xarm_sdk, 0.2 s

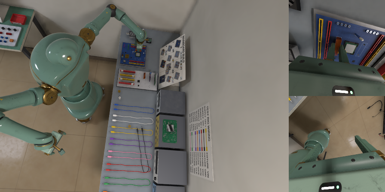R 300 -458 276, 0 0 -100, 0 -100 0, 110. L 415 518 41, 0 0 -100, 34 -94 0, 13. Base. Camera 647 -355 1371, 0 34 -94, 91 40 14
right.set_servo_cartesian([299.6, -457.6, 276.2, -180.0, 0.1, 0.0])
right.set_gripper_position(850)
left.set_servo_cartesian([415.2, 517.8, 40.8, -180.0, -0.1, 19.7])
left.set_gripper_position(102)
base.move(0.0, 0.0, 0.0)

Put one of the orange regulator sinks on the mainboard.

right.set_servo_cartesian([299.9, -457.7, 276.1, -180.0, 0.1, 0.0])
left.set_servo_cartesian([415.5, 517.9, 40.4, -180.0, 0.0, 19.7])
left.set_gripper_position(210)
